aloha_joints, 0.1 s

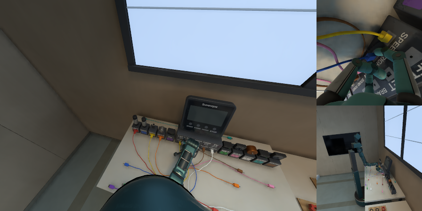R joints 42 10 88 -1 -97 -17, 429 -289 38, 58 -30 -76, 69 -32 65, 36, tips 0 30 106, 20 12 151, -22 13 152. Torso joints 830. Base. Head -8 45. Camera 109 -11 848, 70 -10 -71, -14 -99 0
[0.741, 0.176, 1.542, -0.021, -1.698, -0.292, 0.24, 0.000, 0.030, 0.106, 0.020, 0.012, 0.151, -0.022, 0.013, 0.152, 0.830, 0.000, 0.000, 0.000, -0.145, 0.790]

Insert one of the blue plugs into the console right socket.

[0.754, 0.108, 1.676, -0.021, -1.763, -0.279, 0.32, 0.000, 0.029, 0.106, 0.034, 0.020, 0.151, -0.023, 0.014, 0.152, 0.830, 0.000, 0.000, 0.000, -0.145, 0.790]
